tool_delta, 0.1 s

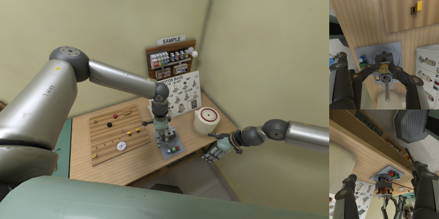R 244 627 242, -44 88 17, -36 -1 -93, 126, tips 0 -75 145, 23 74 147, 0 74 147, -23 74 146. L -23 617 330, -1 100 -1, -16 0 99, 14, tips 0 18 144, 23 -89 140, 0 -15 145, -23 -78 145. Base. Head 7 51. Camera 1574, 0 78 63, 100 0 0

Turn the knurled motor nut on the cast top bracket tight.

R500500500t500500500i500500500m500501500r500499500 L500500500500500500499t500500500i500501501m500499501r500500500 B500500500
